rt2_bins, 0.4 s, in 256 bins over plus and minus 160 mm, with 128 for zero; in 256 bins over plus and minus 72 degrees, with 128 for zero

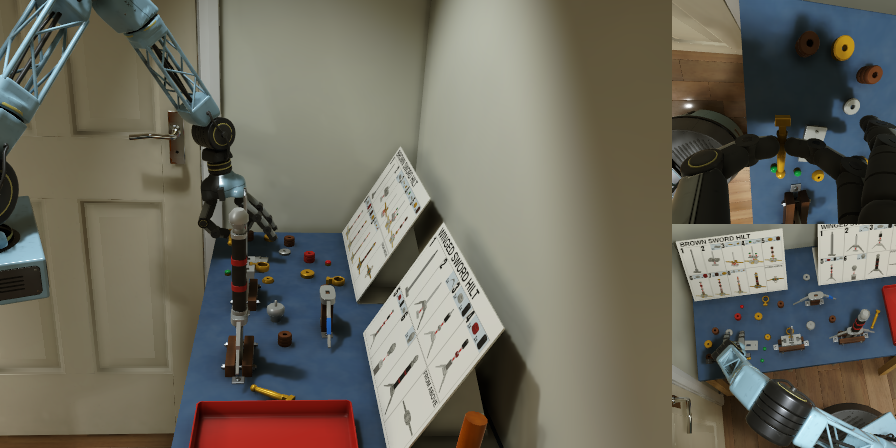R 645 259 65, 14 -6 -99, 91 -38 15, 5, tips 0 -18 157, 30 104 171, 0 11 160, -30 105 172. Camera 113 -1361 791, 42 82 -37, 90 -44 4

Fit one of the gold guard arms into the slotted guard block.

0 112 97 208 130 127 129 255 128 129 128 128 123 131 128 126 128 128 123 130
